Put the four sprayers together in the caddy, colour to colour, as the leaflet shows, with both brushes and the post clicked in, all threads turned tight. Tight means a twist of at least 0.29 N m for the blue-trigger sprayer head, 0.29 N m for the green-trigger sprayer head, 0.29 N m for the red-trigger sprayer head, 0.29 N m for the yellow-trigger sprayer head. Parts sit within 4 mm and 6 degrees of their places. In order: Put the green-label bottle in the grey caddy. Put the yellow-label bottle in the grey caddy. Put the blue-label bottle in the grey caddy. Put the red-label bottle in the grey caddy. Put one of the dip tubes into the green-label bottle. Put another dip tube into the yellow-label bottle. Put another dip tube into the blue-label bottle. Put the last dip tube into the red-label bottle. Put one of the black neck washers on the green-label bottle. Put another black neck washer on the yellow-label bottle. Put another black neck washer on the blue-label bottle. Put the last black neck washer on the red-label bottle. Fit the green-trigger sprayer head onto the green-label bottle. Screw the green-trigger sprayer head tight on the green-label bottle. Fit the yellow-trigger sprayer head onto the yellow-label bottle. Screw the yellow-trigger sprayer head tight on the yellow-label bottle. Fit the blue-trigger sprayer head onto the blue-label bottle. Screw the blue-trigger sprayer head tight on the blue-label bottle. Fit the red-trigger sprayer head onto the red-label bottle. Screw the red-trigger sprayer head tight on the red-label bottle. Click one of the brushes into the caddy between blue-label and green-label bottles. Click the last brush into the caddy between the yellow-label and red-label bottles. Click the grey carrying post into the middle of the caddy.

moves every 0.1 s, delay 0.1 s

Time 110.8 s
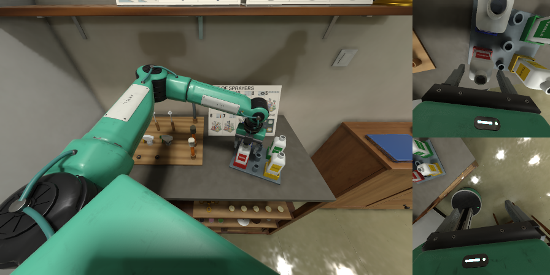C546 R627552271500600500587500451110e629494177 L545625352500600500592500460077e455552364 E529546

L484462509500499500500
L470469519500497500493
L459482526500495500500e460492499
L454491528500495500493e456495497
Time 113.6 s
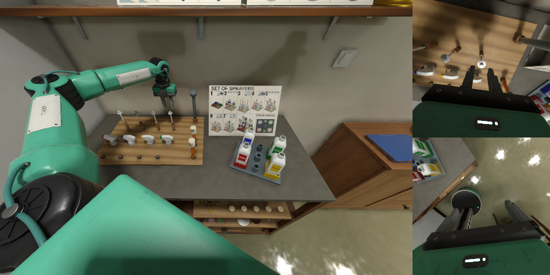C546 R628552271500600500587500451110e629494178 L447613417500600500600500498030e388552345 E529546

hold
hold
hold
L501499498
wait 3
L500508499
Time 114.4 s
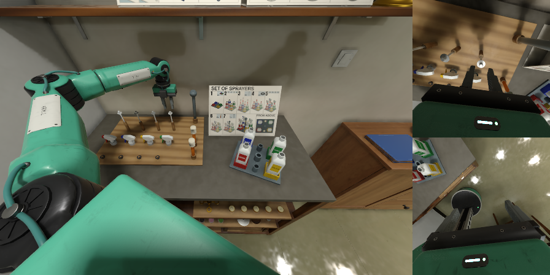C546 R628552271500600500587500451110e629494178 L447613417500600500600500498030e388552345 E529546

L500517499
L500519499
L500515499
L500508499
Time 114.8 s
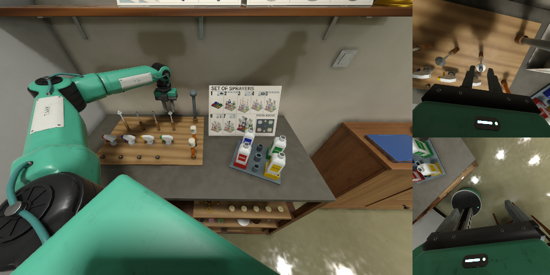C546 R628552271500600500587500451110e629494178 L447619417500600500600500498030e389553345 E529546

hold
hold
L500498498500500500470
hold
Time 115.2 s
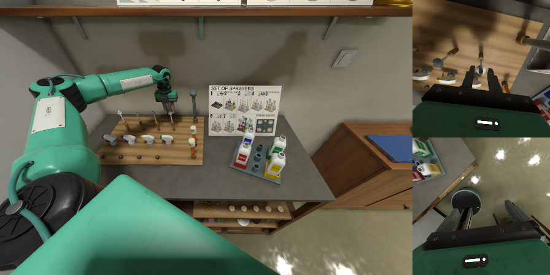C546 R628552271500600500587500451110e629494178 L447620417500600500600500498029e389554345 E529546

L500499499
hold
hold
hold
L500485499
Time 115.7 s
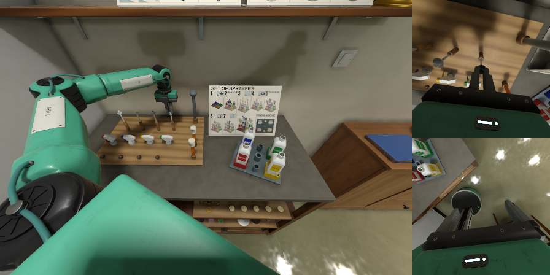C546 R628552271500600500587500451110e629494178 L447620417500600500600500498010e389554345 E529546

L500470499e501490500
L500455498e501484499
L502451497
L516454492
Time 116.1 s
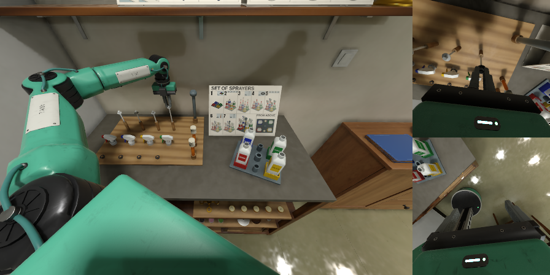C546 R628552271500600500587500451110e629494178 L447607417501600500600499498010e389550345 E529546

L531462487
L543476483500500501500
L550484481
L553489479
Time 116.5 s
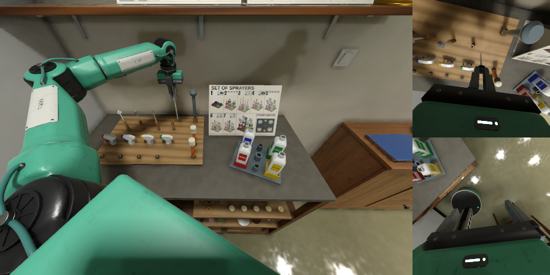C546 R628552271500600500587500451110e629494178 L461594412500600500600500498010e393545347 E529546

L553489479
L551489479e529489514
L551489479e532488514
L552489479e534489513
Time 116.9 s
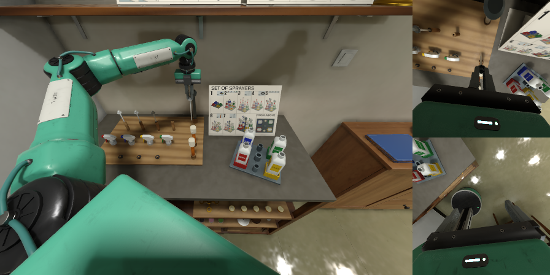C546 R628552271500600500587500451110e629495178 L483590403500600500600500498010e404542353 E529546

L552490479e537492513
L552489480e538489511
L551489480
L551489479
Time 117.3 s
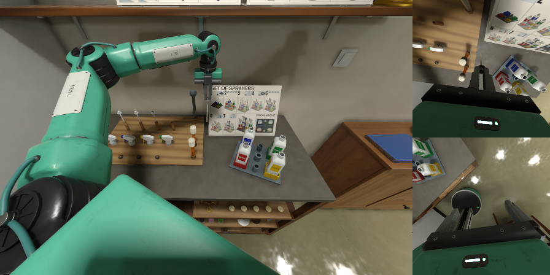C546 R627552271500600500587500451110e629494178 L505586395500600500600500498010e418537357 E529546

L552489479
L551490480
L551490479
L551490479e547492501
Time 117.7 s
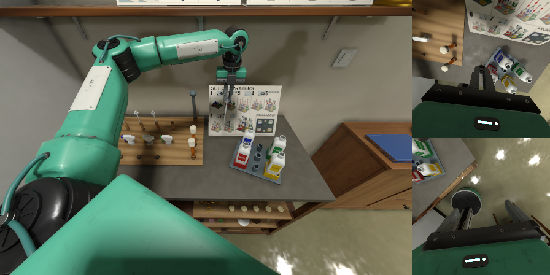C546 R627552271500600500587500451110e629494178 L526582387500600500600500498010e435534360 E529546

L552490479e550490498
L552491479
L551494480
L551497480
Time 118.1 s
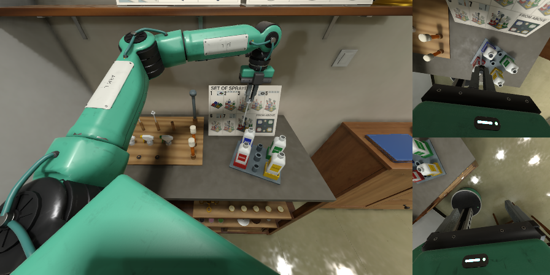C546 R627552271500600500587500451110e629494178 L548578379500600500600500498010e455530360 E529546

L550499480
L547500481
L544500482
L539500484
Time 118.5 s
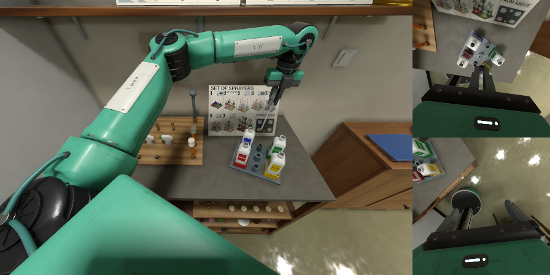C546 R627552271500600500587500451110e629494178 L569578371500600499600500498010e475530356 E529546

L535501485
L530501487
L526500489
L522499491
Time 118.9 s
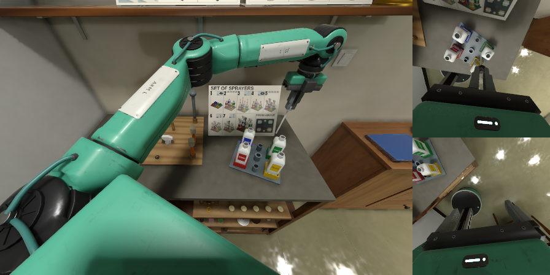C546 R627552271500600500587500451110e628494178 L584579365500600499600500498010e491531350 E529546

L517499492
L509499495
L503499498
hold
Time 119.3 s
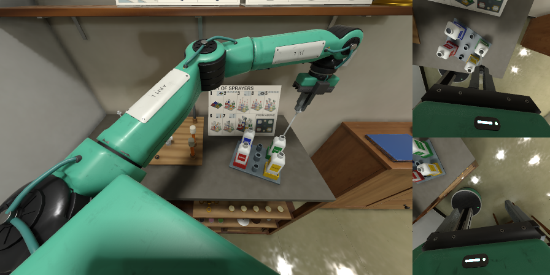C546 R627552271500600500587500451110e628494178 L590579363500600500600500498010e499532345 E529546

hold
hold
hold
L498499499
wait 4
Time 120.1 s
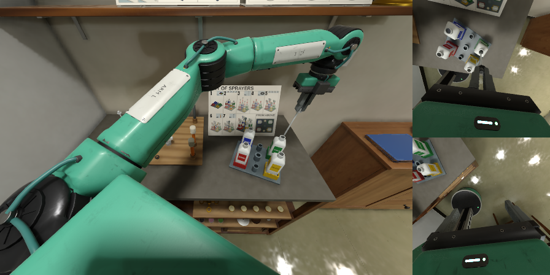C546 R627552271500600500587500451110e628494178 L591579363500600500600500498010e499532345 E529546

L497499500
L496499500
hold
hold
hold
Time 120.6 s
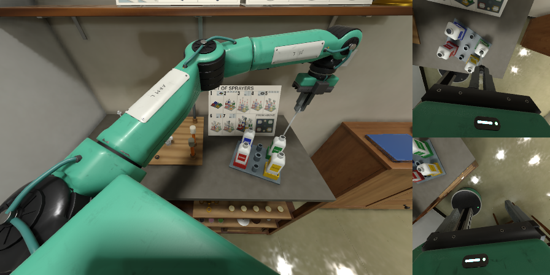C546 R627552271500600500587500451110e628494178 L590579363500600500600500498010e499532345 E529546

L499509500
L500521501
L499535501e502515503
L498542501
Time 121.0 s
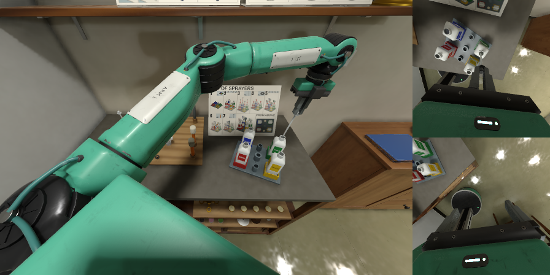C546 R627552271500600500587500451110e628494178 L591585363500600500600500498010e499534346 E529546

L498546500
L498549500
L498545500
L498537500
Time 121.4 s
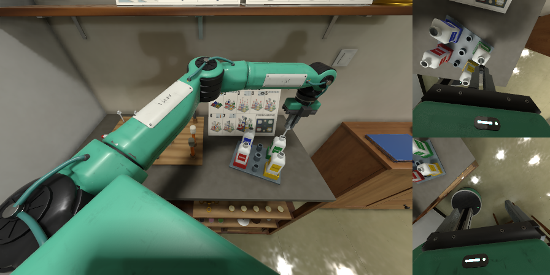C546 R627552271500600500587500451110e628494178 L590604364500600500600500498010e498542348 E529546

L498527500
L498519500
L498509500
hold
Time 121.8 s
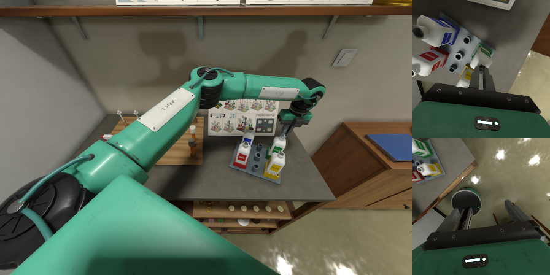C546 R627552271500600500587500451110e628494178 L590615364500600500600500498010e498549349 E529546

hold
L498498499
L498498499500500500520
hold
hold
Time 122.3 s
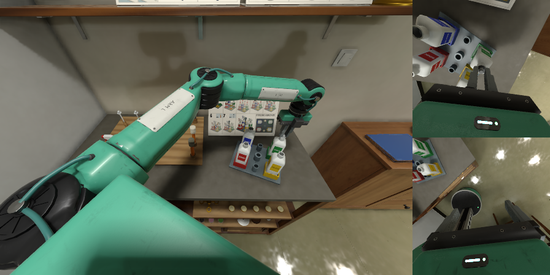C546 R627552271500600500587500451110e628494178 L590615364500600500600500498026e498549349 E529546

hold
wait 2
L499490499
L495480500
L479477506
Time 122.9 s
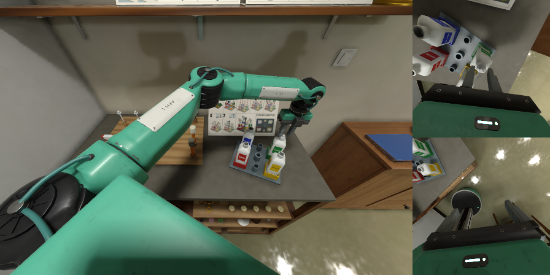C546 R627552271500600500587500451110e628494178 L590613363500600500600500498030e498549349 E529546

L459481512
L446488517
L442495518500500500500
L442499518
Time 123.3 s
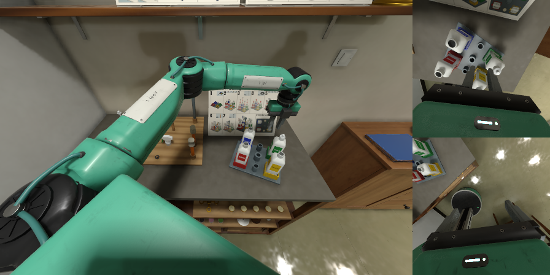C546 R627552271500600500587500451110e628494178 L574607369500600500600500498030e485544356 E529546

L442499517e447495513
L442499517
L441499517
L442499517
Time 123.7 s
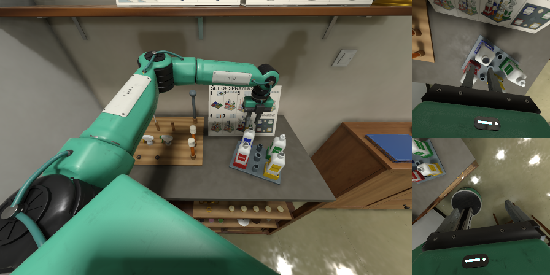C546 R627552271500600500587501451110e629494177 L550607376500600500600500498030e461542362 E529546

L442499518
L442499518
L442499517e452501496
L442499517e453499493
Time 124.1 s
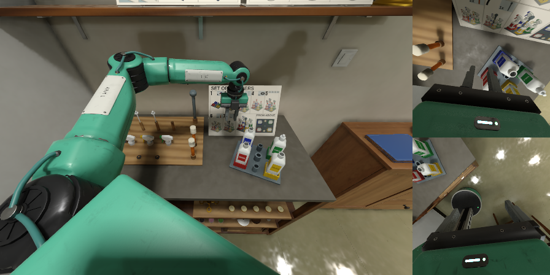C546 R627552271500600500587500451110e629494177 L527607384500600500600500498030e439543363 E529546

L442499517
L442498517
L443498517
L442499517
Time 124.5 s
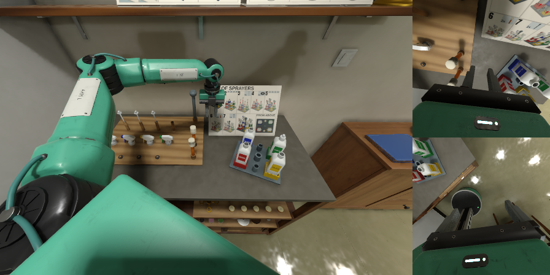C546 R627552271500600500587500451110e629494177 L503606391500600500600500498030e419543359 E529546

L443499517
L443499517e465503484
L443499518
L443498517
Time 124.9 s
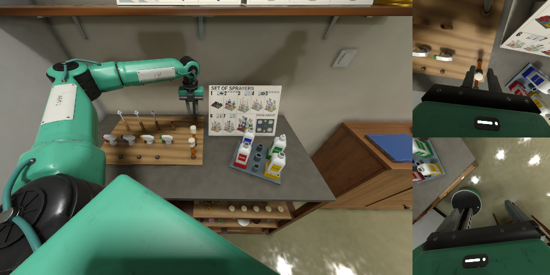C546 R628552271500600500587500451110e629494178 L480607399500600500600500498030e402546352 E529546

L443498516500500500500
L443499517
L444499517
L445499516e481502485
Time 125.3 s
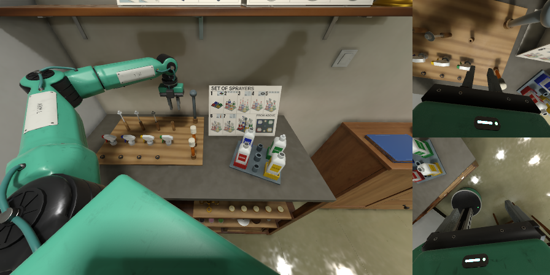C546 R628552271500600500587500451110e629494178 L456606406500600500600500498030e389549345 E529546

L445498516
L447498516
L450499514
L458505512
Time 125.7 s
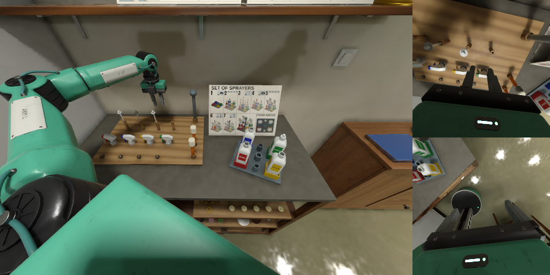C546 R628552271500600500587500451110e629494178 L434606414500600500600500498030e381550338 E529546

L466510510
L480514505
L493513501
L500509499
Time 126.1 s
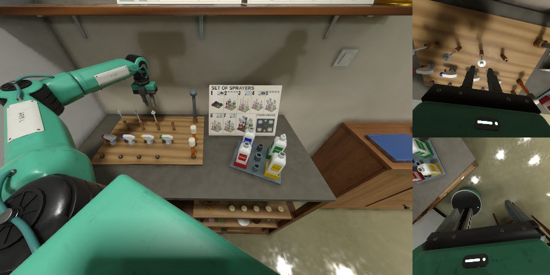C546 R628552271500600500587500451110e630494178 L422610417500600500600500498030e378552336 E529546

hold
hold
L501499498
hold
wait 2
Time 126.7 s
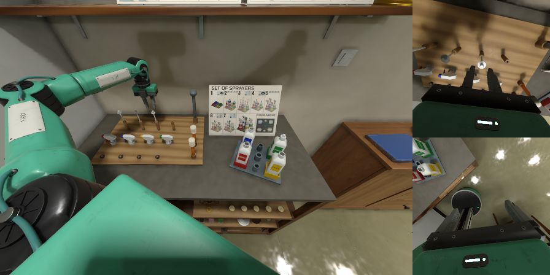C546 R628552271500600500587500451110e629494178 L422612417500600500600500498030e378553336 E529546

hold
L501498499
L502498498
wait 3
L501508499
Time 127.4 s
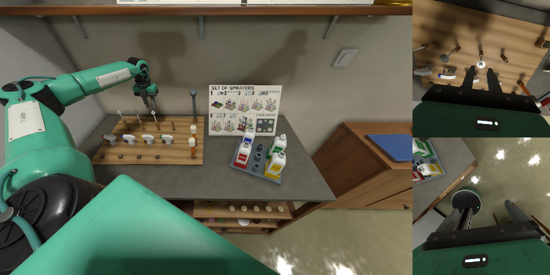C546 R628552271500600500587500451110e629494178 L422612417500600500600500498030e378552336 E529546

L501516499
L501518499
L501513499
L500507498
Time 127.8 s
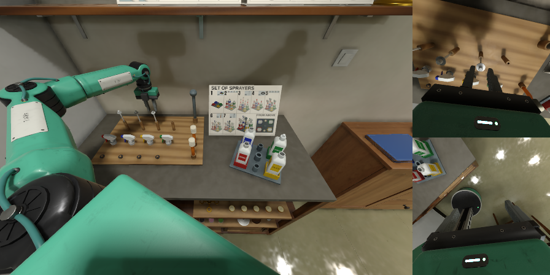C546 R628552271500600500587500451110e629494178 L423618417500600500600500498030e378554336 E529546

L500502498
hold
hold
L500498499500500500471
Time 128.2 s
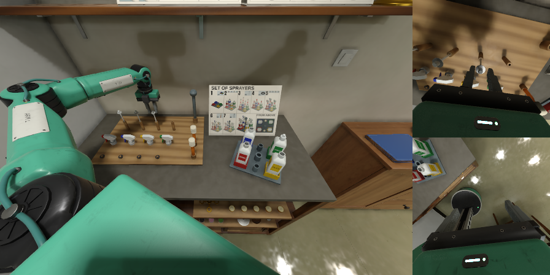C546 R628552271500600500587500451110e629494178 L423620417500600500600500498030e378554336 E529546

hold
hold
hold
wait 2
L500485498e501495501
